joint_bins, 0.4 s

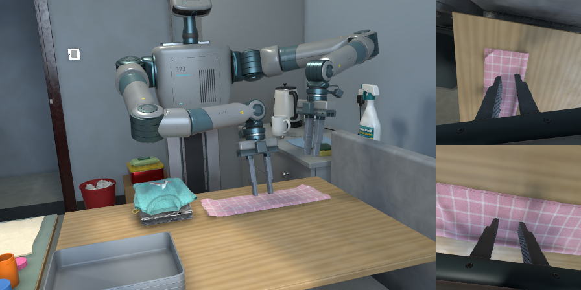R joints 72 0 -92 104 57 -94 98, 501 134 32, 26 2 -97, -7 100 0, 40. L joints 109 63 -116 125 92 -69 -10, 501 304 143, 8 -14 -99, 94 34 3, 26. Torso joints 678. Base. Camera 1678 -249 478, -95 20 -23, 22 98 -5

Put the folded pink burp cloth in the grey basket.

127 128 127 127 127 129 127 80 128 128 128 128 128 128 128 52 128 128 128 128
